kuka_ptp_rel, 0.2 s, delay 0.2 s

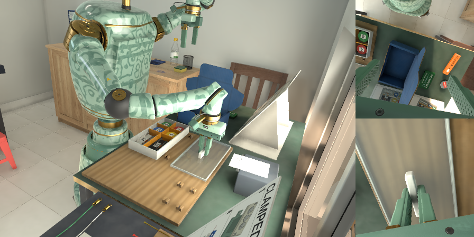R joints 69 27 -59 80 102 -122 -1, 568 -185 36, 0 0 -100, -100 7 0, 11. L joints 141 40 -93 125 -88 112 -132, 330 138 337, 0 0 -100, 0 100 0, 110. Torso joints 273. Camera 765 -920 519, -35 83 -44, 90 43 10

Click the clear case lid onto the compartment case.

R: PTP_REL {A1 2.19, A2 1.69, A3 -0.98, A4 3.42, A5 4.55, A6 -2.74, A7 4.08}
R: GRIP(0.0)
L: PTP_REL {A1 0.02, A2 -0.02, A3 0.04, A4 0.04, A5 0.03, A6 -0.01, A7 0.08}
